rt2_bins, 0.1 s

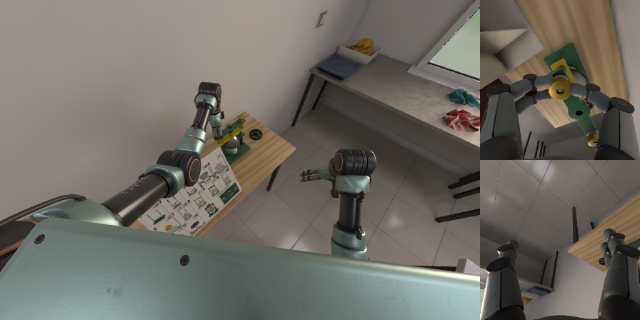R 436 -285 263, 27 -11 -96, 1 99 -11, 126, tips 0 -75 146, 12 74 147, -12 74 147. L 638 182 234, 0 0 -100, 95 32 0, 21, tips 0 22 130, 12 -16 131, -12 -17 131. Base. Camera 123 7 842, 53 6 -85, 12 -99 0

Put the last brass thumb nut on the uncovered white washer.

0 128 128 128 128 128 128 0 128 128 128 128 128 128 128 128 128 128 128 129 128 128 126 242 128 128 128 128 128 128 128 128 128 128 128 128
